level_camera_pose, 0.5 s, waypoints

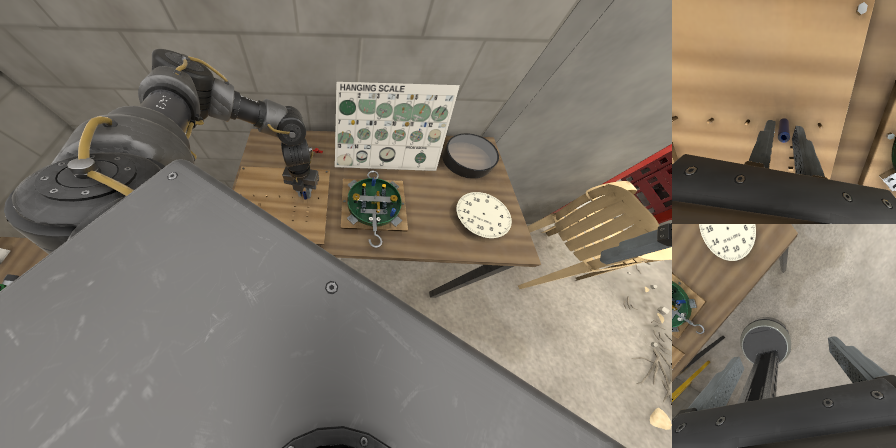R 458 316 74, 0 100 0, 83 0 -56, 110. L -117 692 478, 0 100 0, 97 0 -23, 24. Base. Head 34 63. Camera 724, 0 89 45, 100 0 0
R614579269500600500583500444110 L471673369500600500597500477024 B500500500 E500500

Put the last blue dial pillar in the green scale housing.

L471673369499600500597500477000
